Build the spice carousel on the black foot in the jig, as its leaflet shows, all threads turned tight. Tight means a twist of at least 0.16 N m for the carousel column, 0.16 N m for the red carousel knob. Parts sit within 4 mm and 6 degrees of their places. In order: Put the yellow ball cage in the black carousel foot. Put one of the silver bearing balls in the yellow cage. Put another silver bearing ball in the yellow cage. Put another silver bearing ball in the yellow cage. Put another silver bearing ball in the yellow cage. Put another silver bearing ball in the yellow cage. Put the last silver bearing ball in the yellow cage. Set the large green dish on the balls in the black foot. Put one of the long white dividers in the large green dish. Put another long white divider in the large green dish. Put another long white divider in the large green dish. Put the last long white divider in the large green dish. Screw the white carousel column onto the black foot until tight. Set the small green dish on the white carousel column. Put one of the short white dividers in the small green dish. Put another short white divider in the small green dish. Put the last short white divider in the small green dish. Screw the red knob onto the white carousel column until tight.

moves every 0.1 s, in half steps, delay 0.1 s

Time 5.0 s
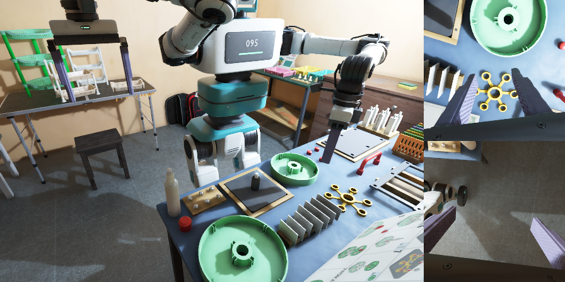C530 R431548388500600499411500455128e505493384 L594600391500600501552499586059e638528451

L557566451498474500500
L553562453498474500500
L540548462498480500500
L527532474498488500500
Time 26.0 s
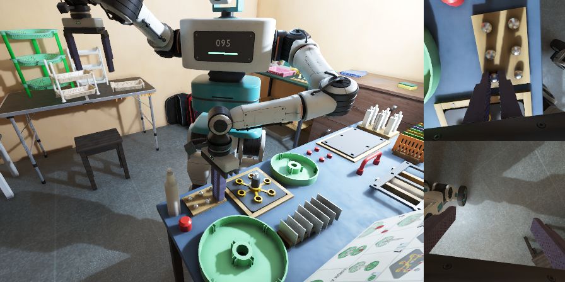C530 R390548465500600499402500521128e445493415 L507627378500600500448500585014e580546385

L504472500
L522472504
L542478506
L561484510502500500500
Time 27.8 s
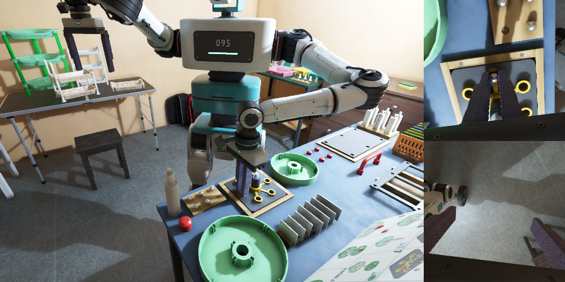C530 R390548465500600499402500521128e445493415 L526624381500600500448500585026e599543388

hold
hold
hold
L496484500
L486472503
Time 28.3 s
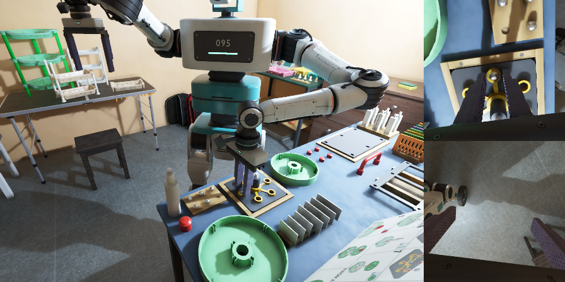C530 R390548465500600499402500521128e445493415 L526624381500600501448500585029e599543388

L463476508
L438488514
L418496516
L412500518
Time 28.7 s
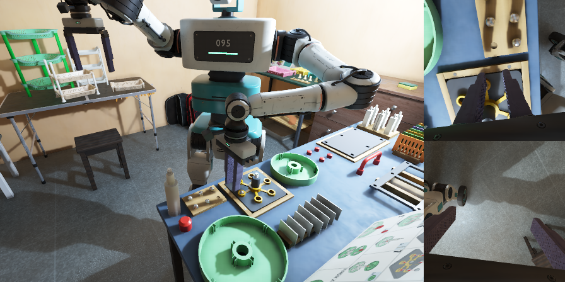C530 R390548465500600499402500521128e445493415 L516620384500600500448500585029e592542386

L428500515
L451498511
L475500506
hold
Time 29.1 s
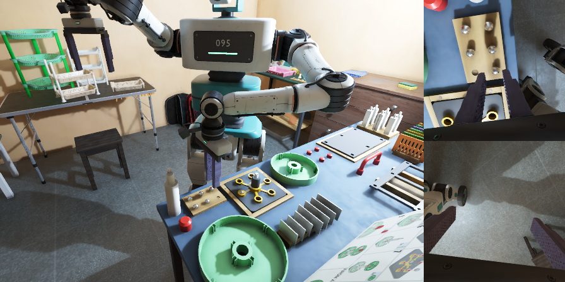C530 R390548465500600499402500521128e445493415 L502619387501600501448500585029e577543384

hold
hold
L500514500
L498530498
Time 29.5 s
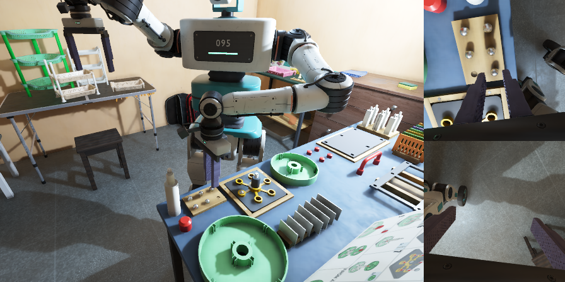C530 R390548465500600499402500521128e445493415 L502620387500600500448500585029e576543384

L498536500
L500532500
L502520500
hold
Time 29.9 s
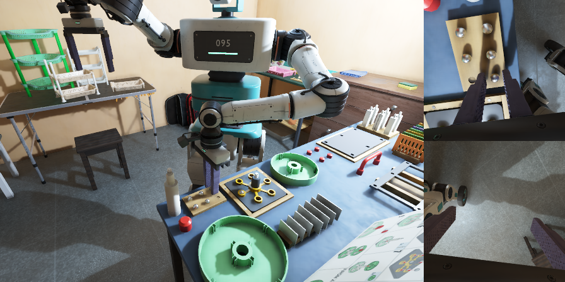C530 R390548465500600499402500521128e445493415 L502627386500600501448500585029e575547385

hold
L500500498498500502479
hold
L500500500500500500500
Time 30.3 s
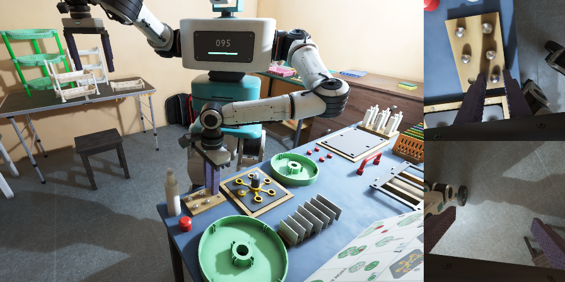C530 R390548465500600499402500521128e445493415 L502627386499600500448500585029e576547385

hold
hold
hold
hold
hold
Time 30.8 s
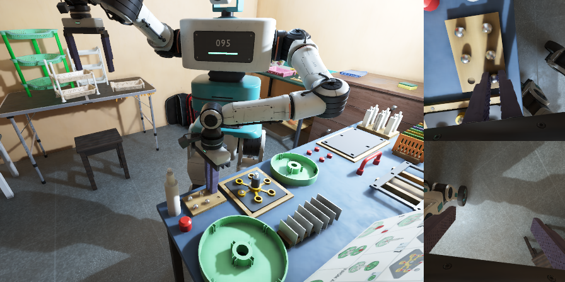C530 R390548465500600499402500521128e445493415 L502627386500600500448500585014e576547385

L502484498
L508468497
L531468489
L558478482
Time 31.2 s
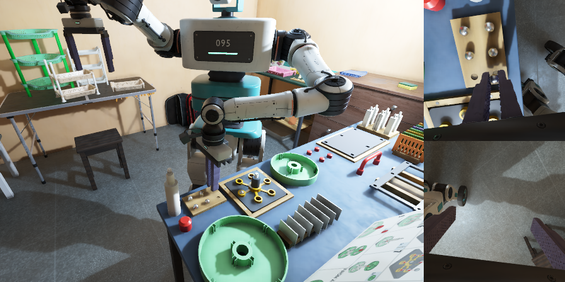C530 R390548465500600499402500521128e445493415 L503623386499600500448500585014e577545385

L583480474
L595482469
L600490467
L598498467
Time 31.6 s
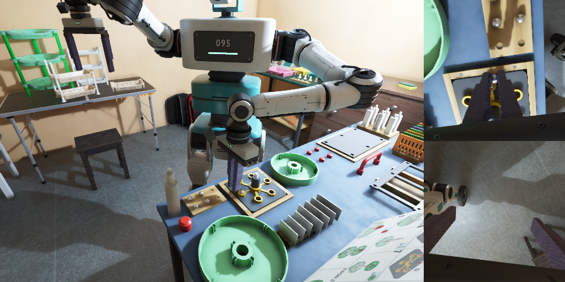C530 R390548465500600499402500521128e445493415 L522619380499600500448500585014e594542386

L581508474
L558516480
L533524489e517496508
L512528497e502504502
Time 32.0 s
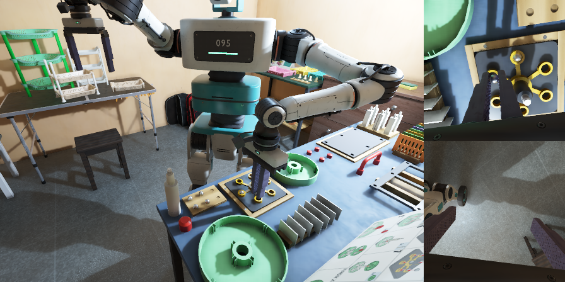C530 R390548465500600499402500521128e445493415 L538621374499600500448500585014e609540391

L502518498
L498506500
hold
hold
